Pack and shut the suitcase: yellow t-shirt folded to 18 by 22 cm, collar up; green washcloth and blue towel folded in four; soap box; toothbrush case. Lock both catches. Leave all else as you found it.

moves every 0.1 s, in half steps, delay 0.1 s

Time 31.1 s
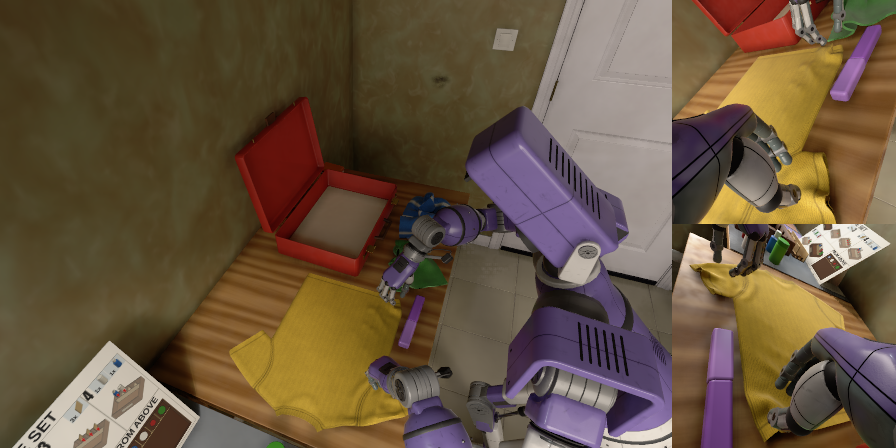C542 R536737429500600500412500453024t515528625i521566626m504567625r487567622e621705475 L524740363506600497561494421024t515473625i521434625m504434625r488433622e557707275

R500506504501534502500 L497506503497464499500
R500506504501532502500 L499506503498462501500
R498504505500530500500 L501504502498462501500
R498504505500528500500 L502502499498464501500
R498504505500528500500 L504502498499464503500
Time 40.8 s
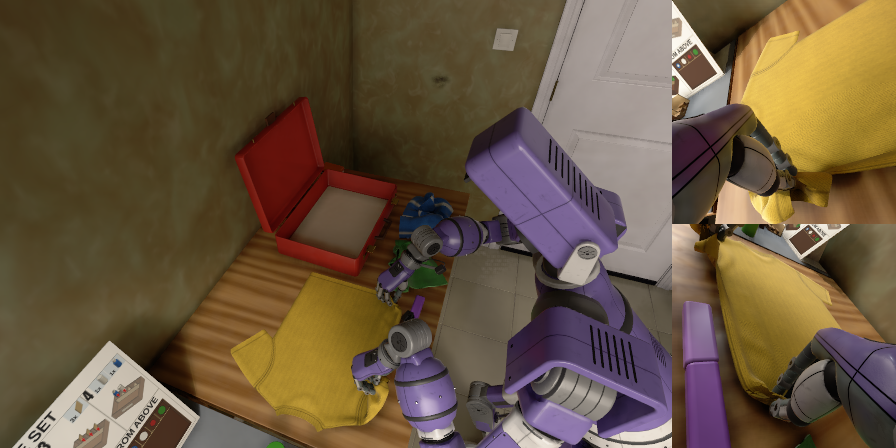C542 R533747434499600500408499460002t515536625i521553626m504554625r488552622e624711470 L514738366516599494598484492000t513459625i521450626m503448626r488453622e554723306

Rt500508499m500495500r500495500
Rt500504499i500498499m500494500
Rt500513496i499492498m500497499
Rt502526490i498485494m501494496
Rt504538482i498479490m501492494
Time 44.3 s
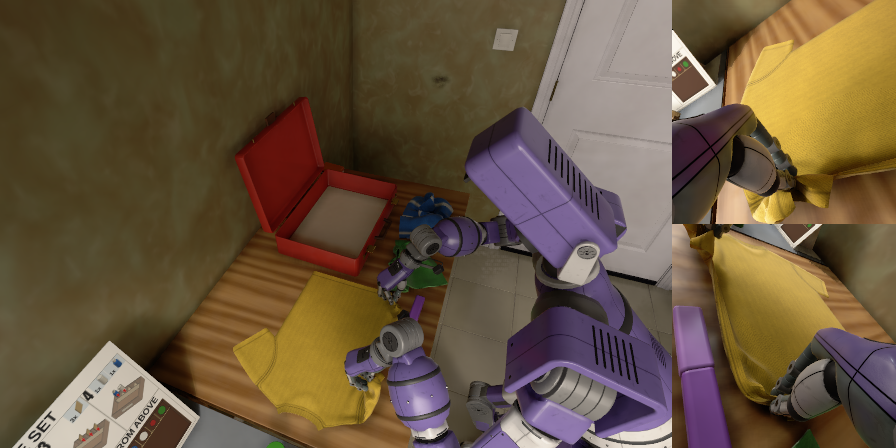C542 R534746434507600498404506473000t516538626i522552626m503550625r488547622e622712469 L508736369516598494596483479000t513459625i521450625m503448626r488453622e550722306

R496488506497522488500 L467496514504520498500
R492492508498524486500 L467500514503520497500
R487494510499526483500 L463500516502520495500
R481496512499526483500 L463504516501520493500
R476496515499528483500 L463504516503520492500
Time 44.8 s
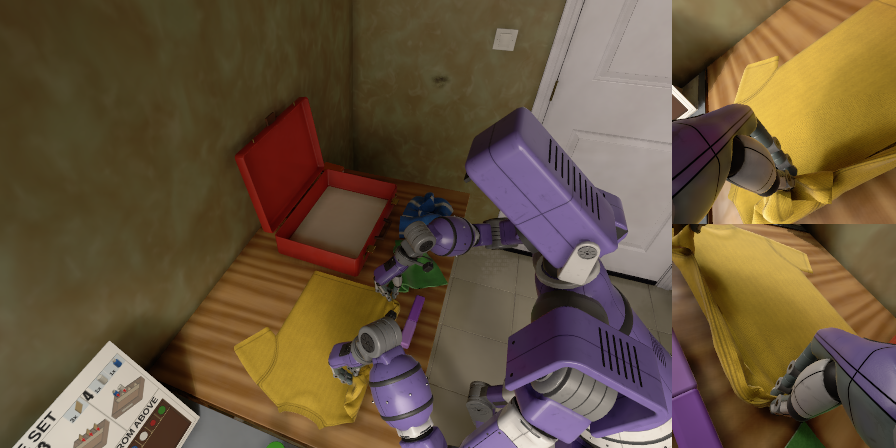C542 R532744436518598494402517492000t515539625i522552626m503550625r488547622e614713467 L500736372519598492591479464000t513459625i521450625m503448626r488453622e544718308

R473496514500528480500t504538481 L463506516502520490500
R473498514500528480500 L463508516502522490500
R473502514502528480500 L463510516502522490500
R473504514502526480500 L465514515502520488500
R473504514503524481500 L467516514502518488500
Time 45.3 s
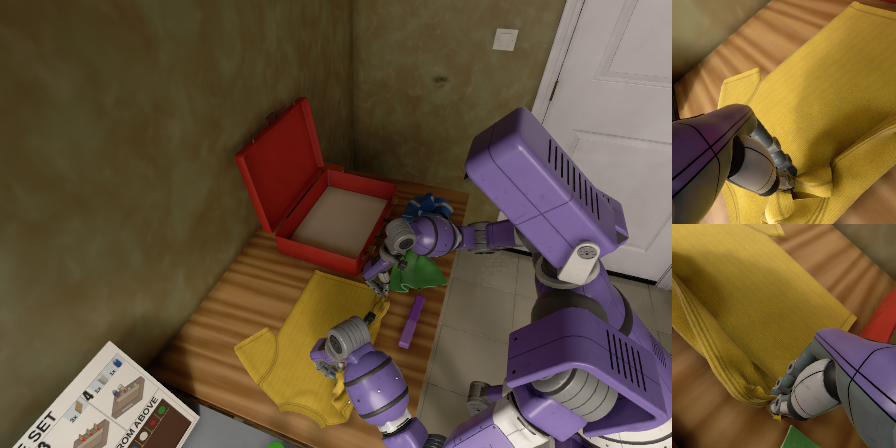C542 R525744440532594488407534516000t515539625i522552626m503550625r488547622e600713463 L491739376527596489580472447000t513459625i521450625m503448626r488453622e538714312

R475504513503524481500 L469516513502516488500
R476504510504522483500 L472516512502516488500
R476504510505520482500 L474514511502514490500
R480504509504518483500 L476514510501512491500
R482504508504516485500 L480512509501510493500
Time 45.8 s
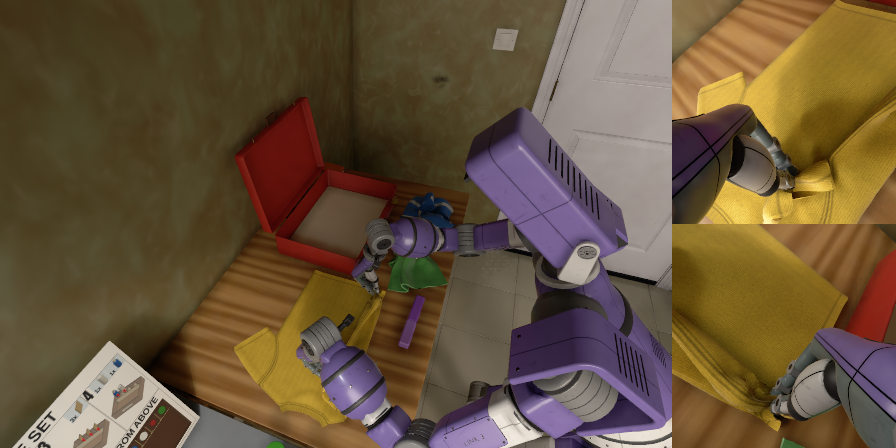C542 R520745442544588483419548534000t515539625i522552626m503550625r488547622e588711459 L484742379535593486569465437000t513459625i521450625m503448626r488453622e532710318

R482504508503516488500 L482512508501510493500
R483502507503514488500 L483512505502508495500
R488502503 L489508505
hold
R500500500 L500500500500500500500
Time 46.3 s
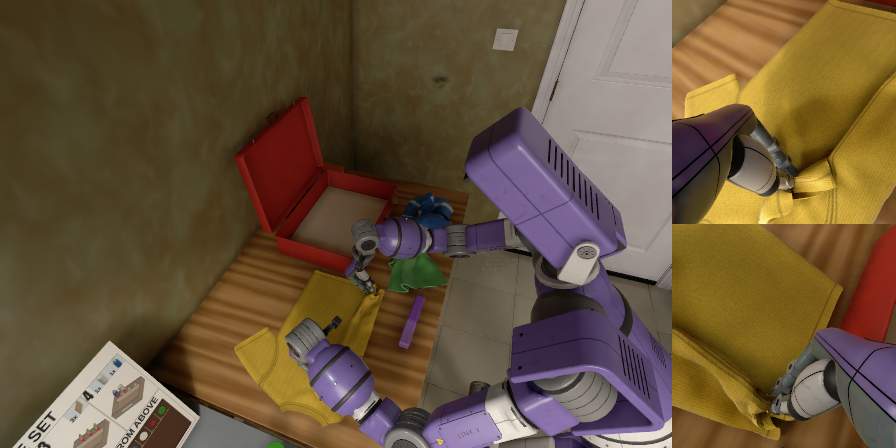C542 R517746443550584480427553542000t515539625i522552626m503550625r488547622e582709456 L481745380538591485564463433000t513459625i521450625m503448626r488453622e530708321

hold
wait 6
Rt504536481i497477489 Lt506465482i498520490
Rt503525488i498486494m501498498r499506500 Lt505476488i499512494m501505496r499494500
Rt501503497i499503499m501511500r499512500 Lt503499497i500494500m501492499r499487500
Rt500486499i499514500m501518501r499520500 Lt502515500i499487500m501489500r499480500
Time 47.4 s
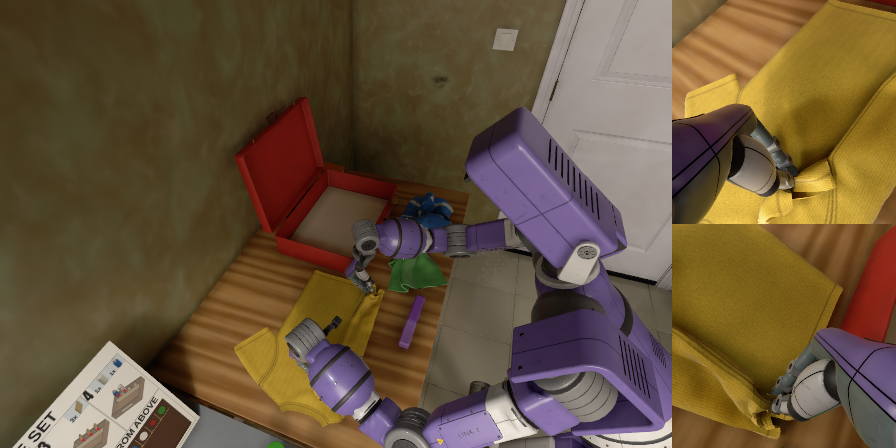C542 R517745444550585480426553542000t515540624i521554626m504553625r487552622e582709456 L481745380538591485564462433000t513459624i522449625m504446625r487448622e530708321

Rt500483500i500517499m500514500r500514500 Lt502518500i499482500m500484500r500484500
Rt500483501i500515499m500511501r501509500 Lt501518501i499483499m500488500r501489500
Rt500493500i500507499m500505500r501505500 Lt500507500i500491500m500494500
Rt500499500i500505500 Li500498500
hold
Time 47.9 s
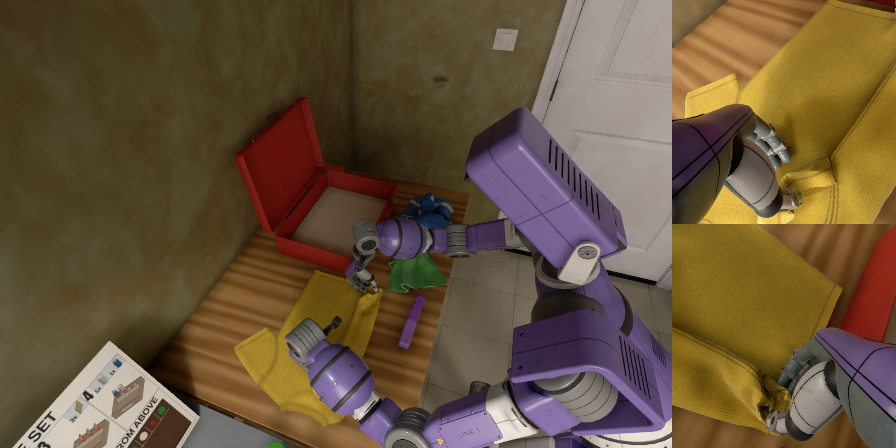C542 R517745443550585480426553542030t515523624i521568624m504569625r488569622e582709456 L481745380538591485564462433032t515477624i521430625m504430625r488430622e530708321

Lt500499500
R498500501i500503501 L498498501
R491494504503500507500 L490494507502502506500
R481486506506500515500i500503501m500502501 L481488512506504513500
R480478504507498521500m500501500 L480480513507504517500
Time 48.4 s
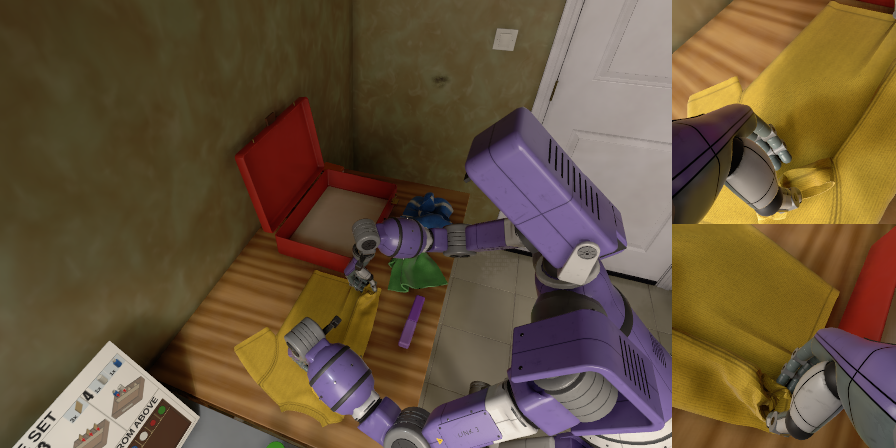C542 R515744444545587482424548543032t515524624i521571625m504570625r488569622e583709457 L479743381534593486564466431030t515476624i521431625m504431625r488430622e529708322

R484474503507494525500i500499500m500499500 L481476511509504516500
R487470501508490529500i500498500m500499500 L481470511510506518500
R488464498509488531500 L481466511511506521500
R492460497509486531500 L482462510509506522500
R496458495507486532500 L482462510509506520500
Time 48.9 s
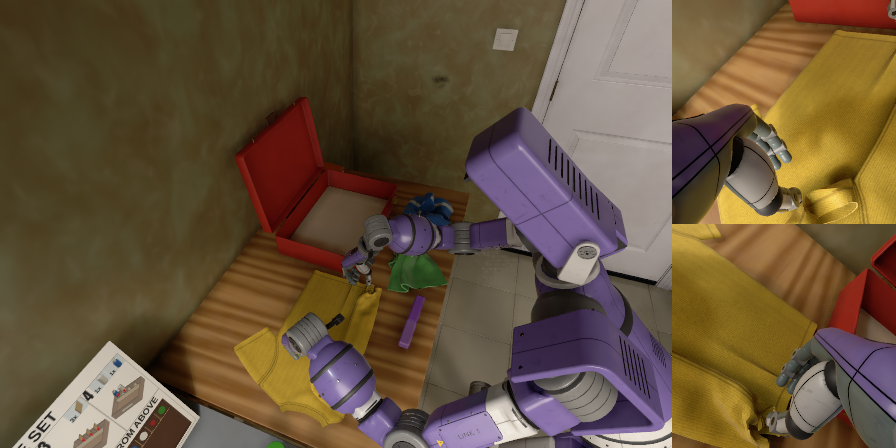C542 R510736444523597492411524539031t515524624i521570625m504569625r488569622e588710460 L473736384517598493565483426030t515476624i521431625m504431625r488430622e529707320

R498458494508486529500e528496520 L481458512509506520500
R497458493508488525500 L482458514508506518500
R497460493507490521500 L484460513507506517500
R498466494505490517500 L487466510506506515500
R499478498 L492478506
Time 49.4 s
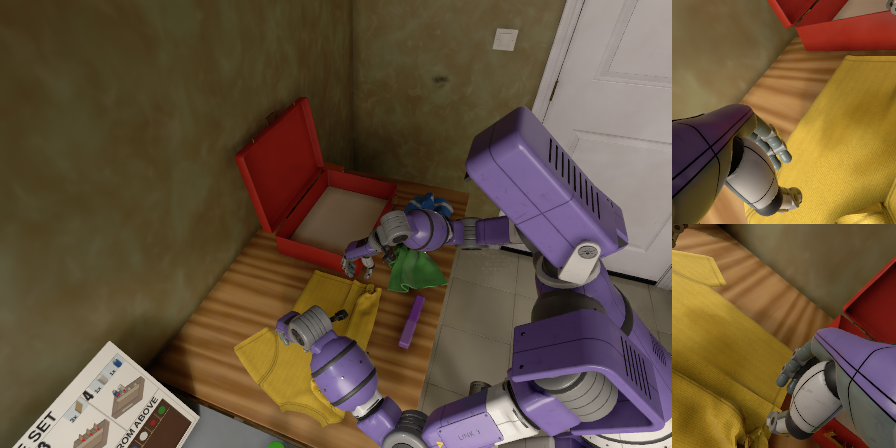C542 R509725443501600500404501530031t515524624i521570625m504569625r488569622e594709464 L468726388501600499563498422030t515476624i521431625m504431625r488430622e528706319

hold
R500500500500500500500
hold
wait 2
B504500500
B515500500
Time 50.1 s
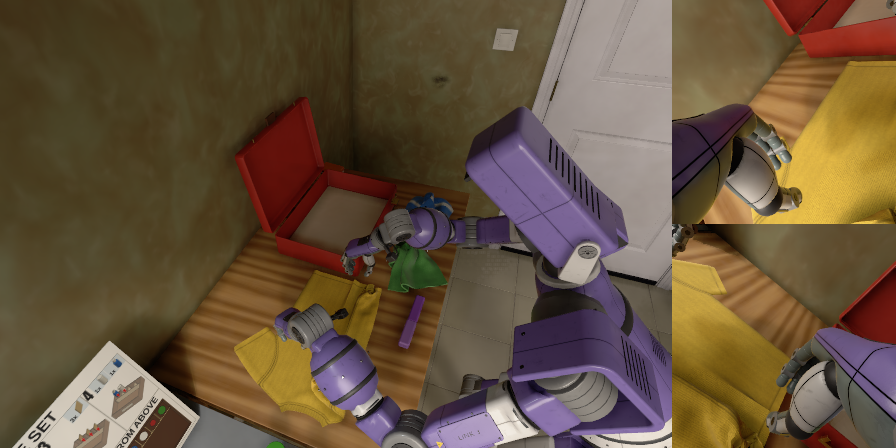C542 R509725443500600500404500529031t515524624i521570625m504569625r488569622e594709464 L468725388500600500562500422030t515476624i521431625m504431625r488430622e528705319

B531500500
L493504503 B546500500
B555500500
B556500500
B550500500
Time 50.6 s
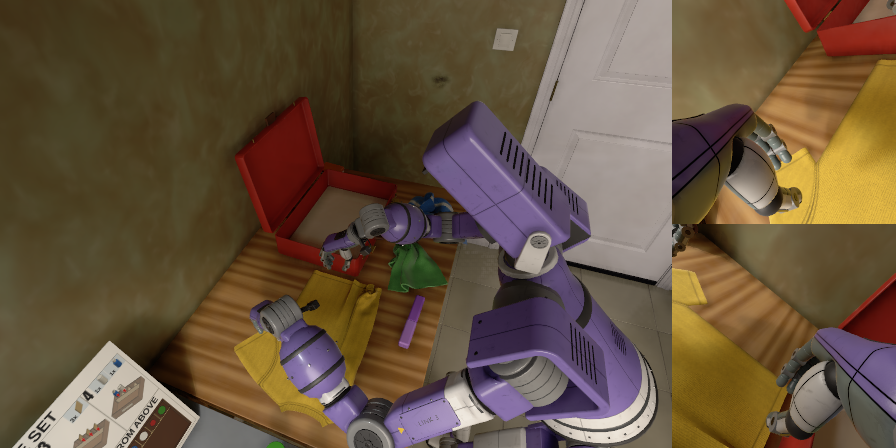C542 R485725452501600500404500529031t515524624i521570625m504569625r488569622e573709472 L444725397500600499562499422030t515476624i521431625m504431625r488430622e507705327

B540500500
B523500500
hold
hold
hold
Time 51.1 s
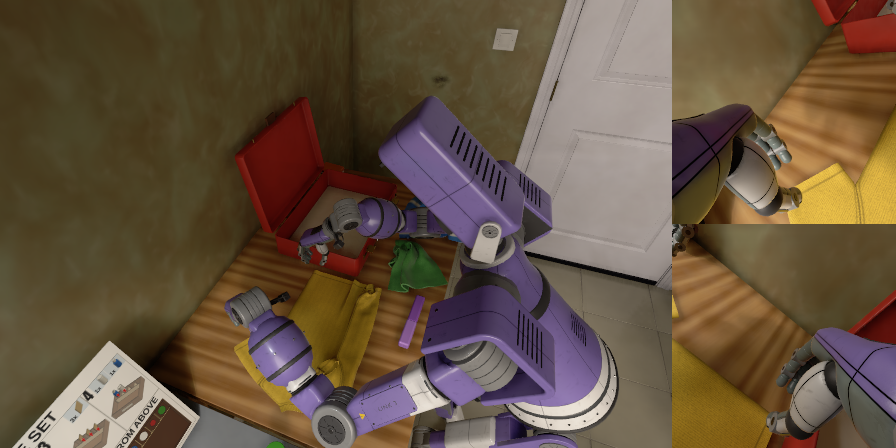C542 R477725455500600500404500529031t515524624i521570625m504569625r488569622e562709476 L436725400500600499562499422030t515476624i521431625m504431625r488430622e496705331

hold
hold
hold
hold
R498518505500498500500t500502500i500498500m500498500r500499500 L499518503t500499500i500501500m500502500r500502500
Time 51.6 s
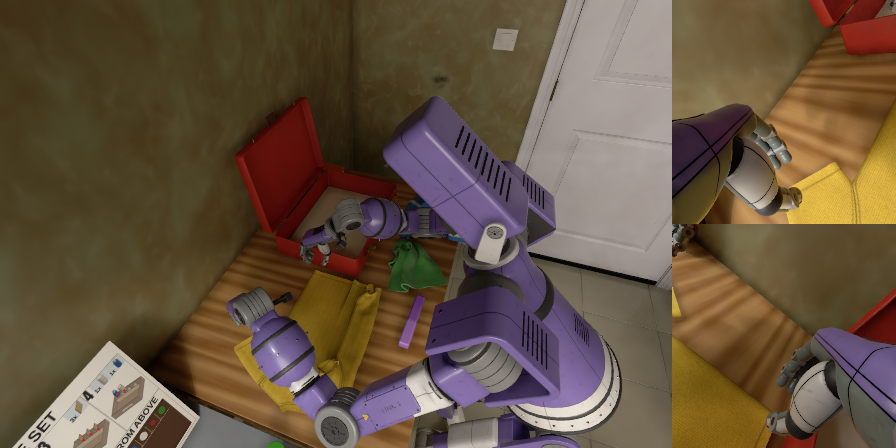C542 R477725455500600500404500529030t515524624i521570625m504569625r488569622e562709476 L437725400500600500562500422030t515476624i521431625m504431625r488430622e496705331

R493538509500496500500t500504499 L494538507500502500500t500497500m500501500
R492556512500494500500t500501500m500499500 L493556509500504500500t500492498i500504499m500502499
R494562511500494500500 L493562509501504502500t500499500i500501500m500501500
R496568511500496500500 L496570506t500496499i500503499m500502499
R497568508499496503500 L498568505500502500500t500502501i500499501m500499500
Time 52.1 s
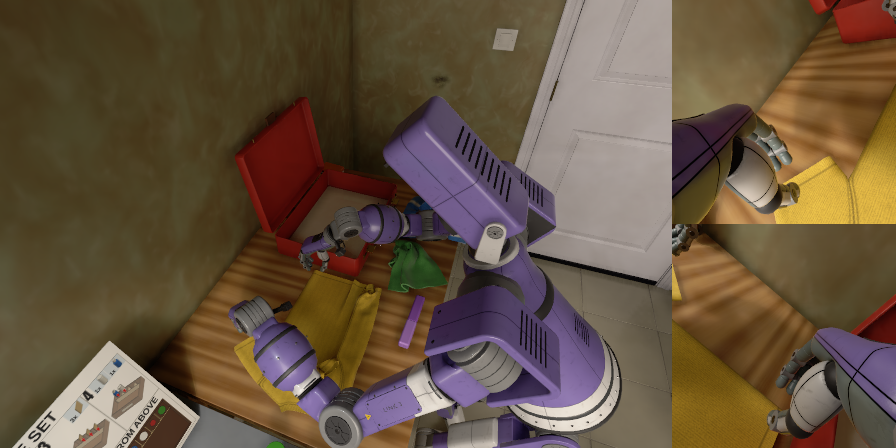C542 R476738458501600500403501525027t515526624i521568625m504568625r488569622e567712475 L435738402500600500560500420023t515471623i521433625m504433625r488432622e499709332

R500560504 L497558503t500503501m500499500
R501550502 L499550503
R500528500 L498528501501500502500
L500512500
hold
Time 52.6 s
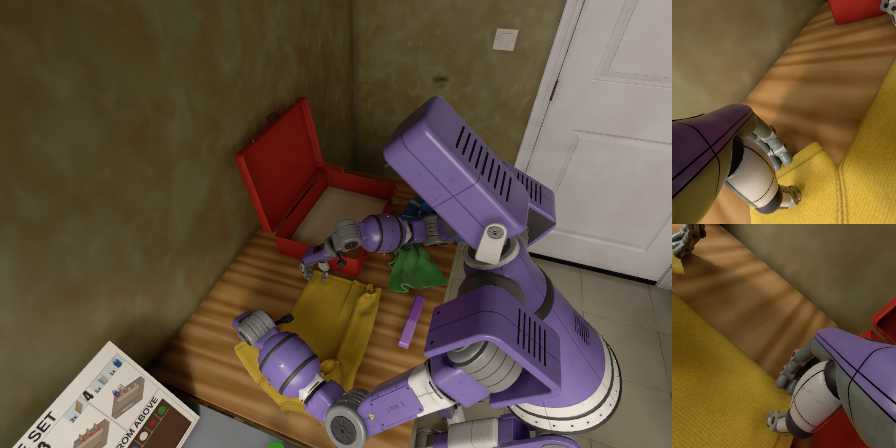C542 R475748458499600500403499523028t515525624i521568625m504568625r488569622e570714474 L435748402500600500560500420027t515474624i521433625m504432625r488432622e502711333

hold
R502506499t500503500i500496500m500496500r500496500 L501504497t500496500i500504500m500503501r500504500
R504506498t500504500i500495500m500495500r500494500 L502504495t500495500i500505500m500504501r500505500
R506506499t500504500i500495500m500495500 L504506494t500495500i500506500m500505500r500506500
R506506499t501505500i500494500m500495500r500494500 L506506493t500495500i500506500m500506500r500506500
R506506499i500494500m500495500r500494500 L504506494t500496500i500506500m500505500r500506500
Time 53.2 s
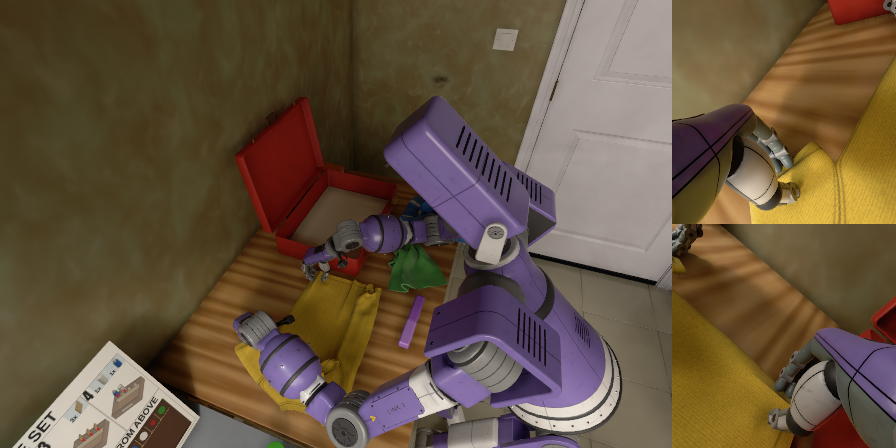C542 R476748458499600500403499523018t515529624i521562626m504562625r488562622e571714474 L435748402499600500560501420016t515469624i521439626m504438625r488438622e502712332

R506506499t500504500i500494500m500495500r500494500 L504506494t500496500i500506500m500505500r500506500
R508506499t500504500i500494500m500495500r500494500 L504506494t500495500i500506500m500505500r500506500
Rt500504500i500494500m500495500r500494500 L504506494t500495500i500506500m500505500r500506500
R504506498t500504500i500493499m500495500r500494500 L504506494t500495500i500507499m500505500r500506500
Rt500504500i500493499m500495500r500494499 Lt500494500i500507499m500505500r500506500
